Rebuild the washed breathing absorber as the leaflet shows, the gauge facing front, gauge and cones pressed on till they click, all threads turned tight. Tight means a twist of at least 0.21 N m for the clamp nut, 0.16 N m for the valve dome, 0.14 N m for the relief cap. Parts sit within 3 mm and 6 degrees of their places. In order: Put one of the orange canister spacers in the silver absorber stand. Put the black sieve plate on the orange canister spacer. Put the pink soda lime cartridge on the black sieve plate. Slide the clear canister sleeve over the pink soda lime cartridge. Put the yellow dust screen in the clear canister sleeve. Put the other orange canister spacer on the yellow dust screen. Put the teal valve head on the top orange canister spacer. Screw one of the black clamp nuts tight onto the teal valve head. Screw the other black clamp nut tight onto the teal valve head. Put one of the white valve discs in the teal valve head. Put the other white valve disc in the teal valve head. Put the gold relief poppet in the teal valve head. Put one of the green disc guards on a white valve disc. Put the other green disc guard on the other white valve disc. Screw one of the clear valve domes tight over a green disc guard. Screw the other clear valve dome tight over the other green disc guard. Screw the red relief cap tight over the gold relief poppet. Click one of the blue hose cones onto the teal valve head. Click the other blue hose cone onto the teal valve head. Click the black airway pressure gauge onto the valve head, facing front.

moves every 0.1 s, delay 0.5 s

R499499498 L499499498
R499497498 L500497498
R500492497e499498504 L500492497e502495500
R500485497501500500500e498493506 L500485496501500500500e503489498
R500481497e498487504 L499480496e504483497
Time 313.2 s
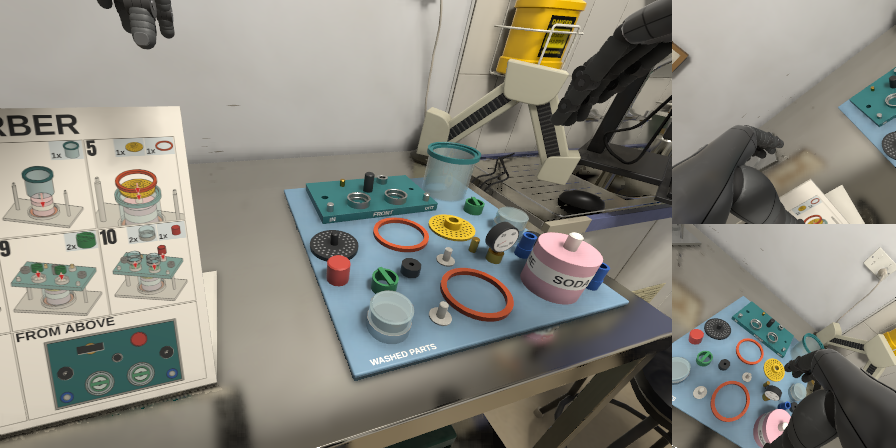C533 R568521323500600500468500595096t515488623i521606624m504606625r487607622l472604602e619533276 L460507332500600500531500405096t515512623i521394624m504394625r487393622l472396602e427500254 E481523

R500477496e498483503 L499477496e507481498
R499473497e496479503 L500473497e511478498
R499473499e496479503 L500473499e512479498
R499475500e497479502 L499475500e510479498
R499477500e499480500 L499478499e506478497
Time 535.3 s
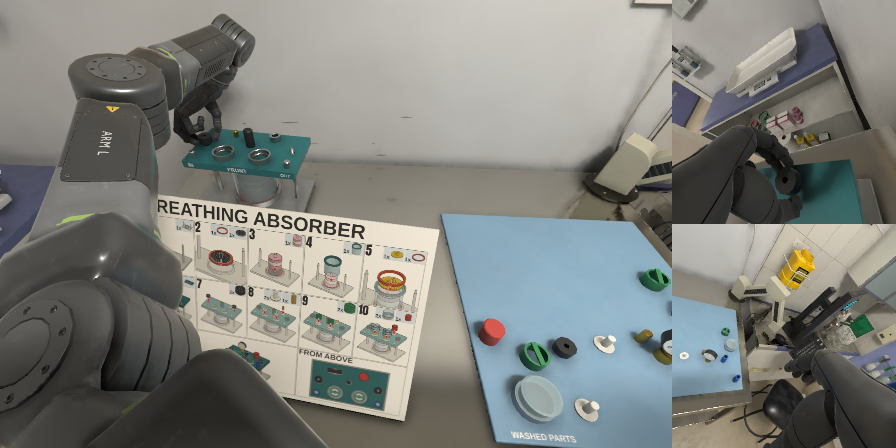C545 R633520233500600500567500574096t515488623i521606624m504606625r487607622l472604602e618534168 L425599417500600500597500526032t515477624i524431625m506429625r490459566l479461559e434547346 E541545

Lt502476492i498512496m500509496r500500497l500499498
Lt503466487i498518494m499514493l501500497
Lt502474491i498514496m499512495r500500497l501500497
Lt502474491i498514496m499513495r500500497l501500497
Lr500500497
Lr500500497l500500498
L501498499500501500500r500500497l500500498
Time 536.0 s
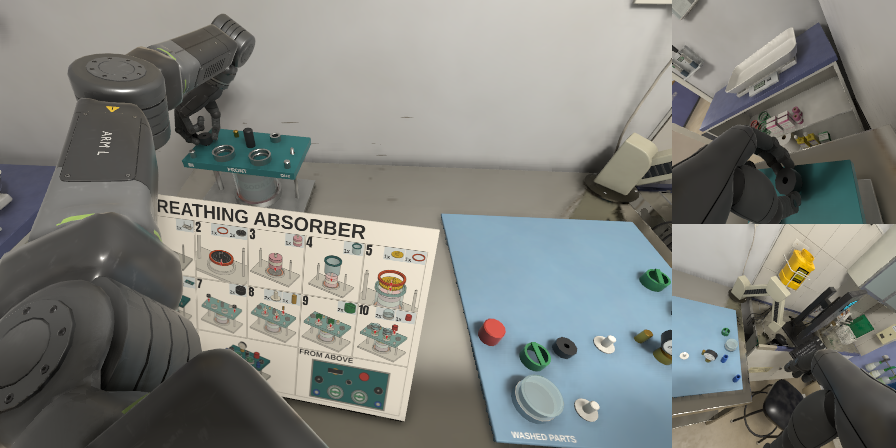C545 R633520233500600500567500574096t515488623i521606624m504606625r487607622l472604602e618534168 L425599417500600500597500526023t515472624i524435625m506433625r490459565l479461559e434547346 E541545

L501498499500505500500
L500498498500517500500r500499497l500499498
L500498498500530500500e463498484
L500499498500536500500
L500499498500537500500t502472490i497515495m500514495r499499499l500499499
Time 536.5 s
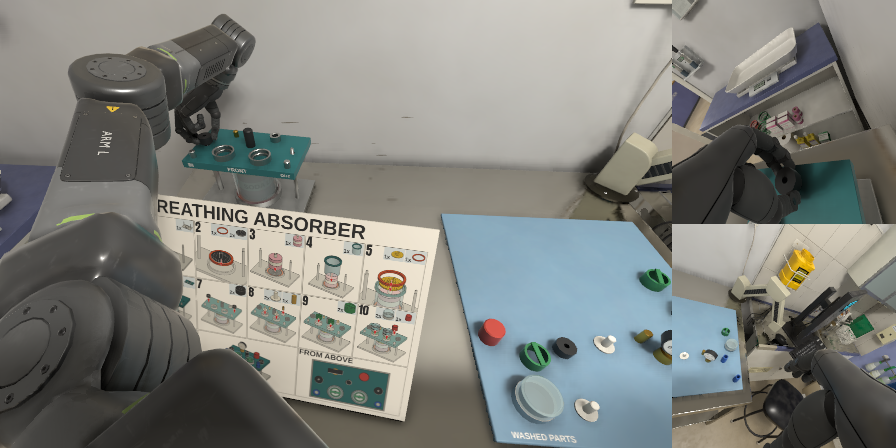C545 R633520233500600500567500574096t515488623i521606624m504606625r487607622l472604602e618534168 L425599417500600500597500526022t516472624i525435625m506434625r490460561l479461555e434547346 E541545

L500499498500537499500t502471488i497516494m500514494
L500499498500537499500t502467486i497518493m500516493r499499499l500499499
L500499498500537500500t503464484i497520493m500518492r500499499l500499499
L500498498500537500500
L500499499500537500500
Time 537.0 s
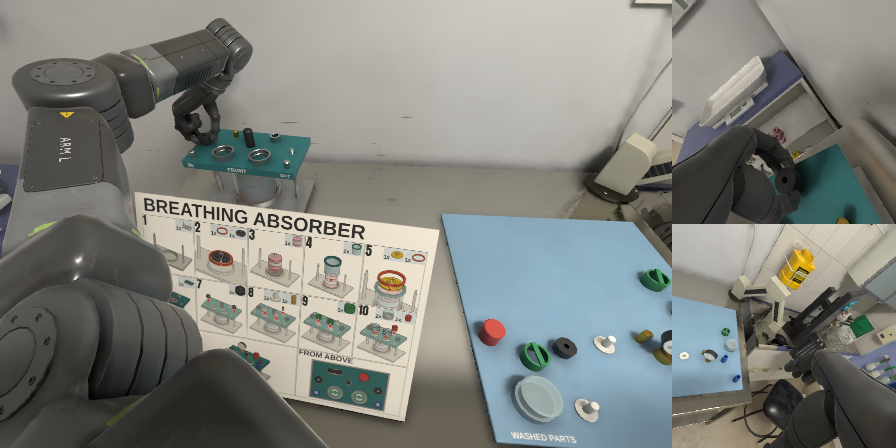C545 R633520233500600500567500574096t515488623i521606624m504606625r487607622l472604602e618534168 L425599417500600500599500487022t516471624i525435625m506434625r490459557l479460552e421547340 E541545

L500499499500537499500r500499500
L500499499500538499500e485518480
L500499499500537500500
L500499499500537500500
L500499499500537499500
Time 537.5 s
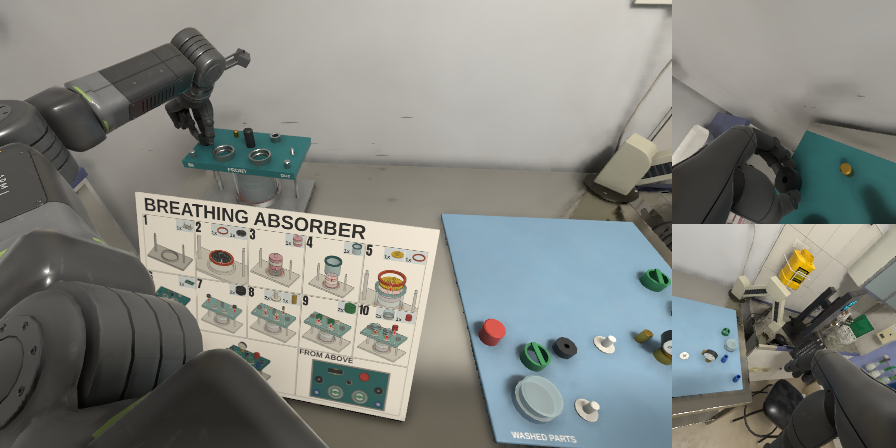C545 R633520233500600500567500574096t515488623i521606624m504606625r487607622l472604602e618534168 L425599417500600500568500427021t516471624i525436625m507434625r490458556l478458551e405555329 E541545

L500499499500537499500
L500499499500537500500
L501499499500537500500
L502499498500538500500t496465484i496521492m499515493
L502499497499539500500t491465484i496522491
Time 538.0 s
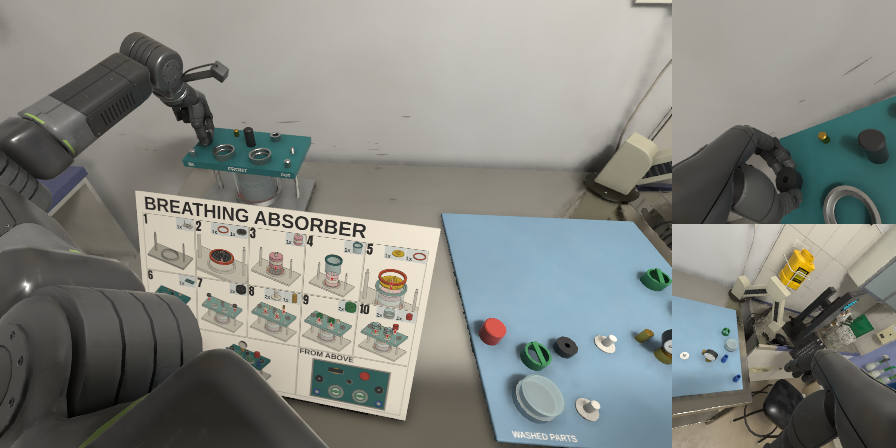C545 R633519233500600500567500574096t515488623i521606624m504606625r487607622l472604602e618534169 L425598417500600500506500400021t518471624i525436626m507434625r490457556l478458551e397562320 E541545

L502499497499536500500
L502498498500492500500t483467484i497524490
hold
Lt481466484i496521492m501511495
Lt483467484m501514493
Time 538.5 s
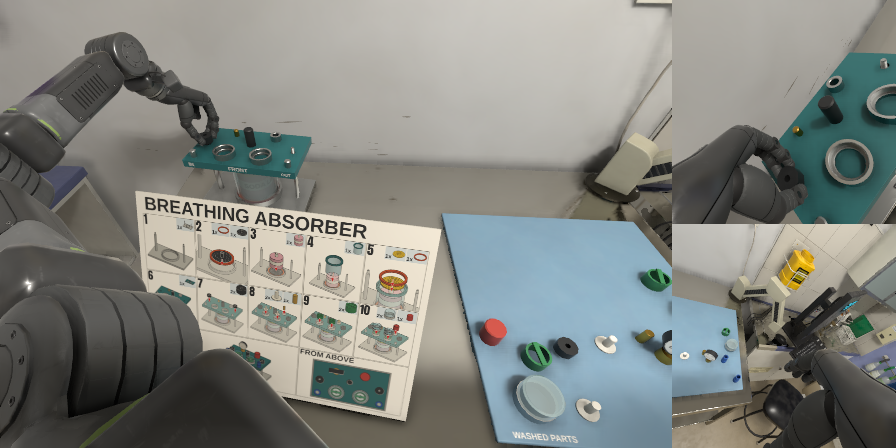C545 R633519232500600500567500574096t515488623i521606624m504606625r487607622l472604602e619534168 L424598417500600500442500418019t527470624i525434626m506437624r490457556l478458551e399560322 E541545

hold
L500498501500502500500
L500498501500506500500
L500498501500509500500
hold
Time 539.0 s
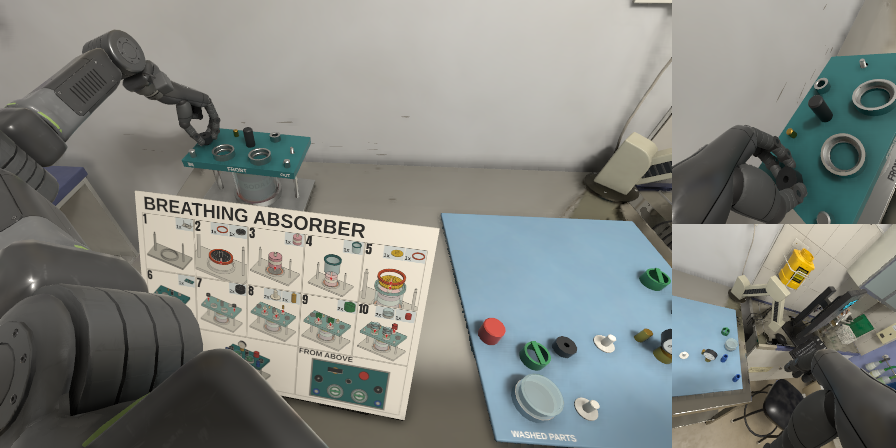C545 R633520232500600500567500574096t515488623i521606624m504606625r487607622l472604602e618534169 L424598417500600501438501422018t526469623i526435625m504436624r490457556l478458551e400559324 E541545

hold
L500499500500500500500
hold
hold
Lm502516493
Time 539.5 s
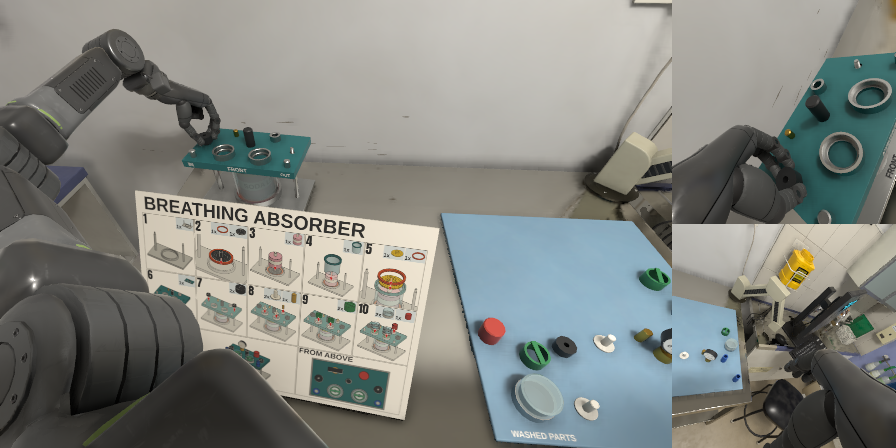C545 R633520233500600500567500574096t515488623i521606624m504606625r487607622l472604602e618534169 L424598417500600501433501426018t526469624i524435625m504436624r490457556l478458551e400558325 E541545

hold
Lt494481494i498512497m501509496
L500498501499503500500t499498500i500501500m500501500
L499494501499504500500t499501500i500499500m499499500
L499485500t498502500i500499500m500498500
L504474497500500500500i499499500m500497500
L514467491500499500500t499501500i499499500m500497500
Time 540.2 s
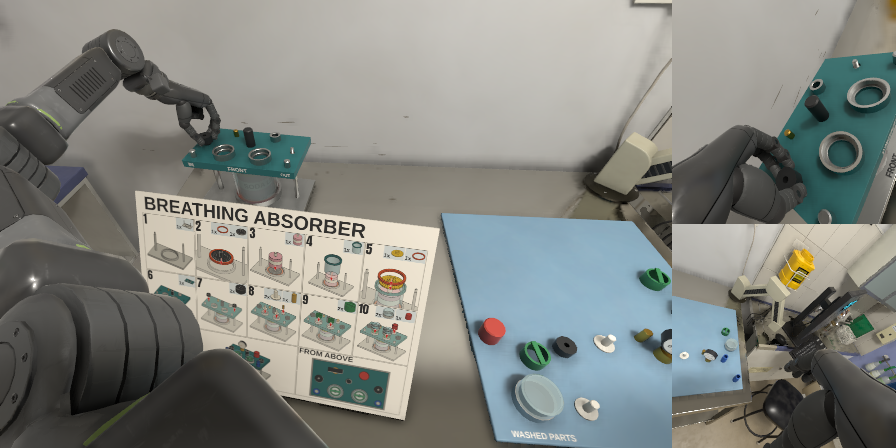C545 R633520233500600500567500574096t515488623i521606624m504606625r487607622l472604602e618534169 L424598417500600502433501425019t526469624i524435625m504436624r490457556l478458551e400558324 E541545

L525471484500498500500t496509500i500493499m500491500r500502503l500501503
L536483477500496500500t493514500i500488499m501486500r500503504
L543493473499496500500t492514501i500488500m502487501r500502507l501502506
L544498472499496500500t494509500i499493500m502493500l500501503
L544498472500496500500t496504500m501498500r500500504
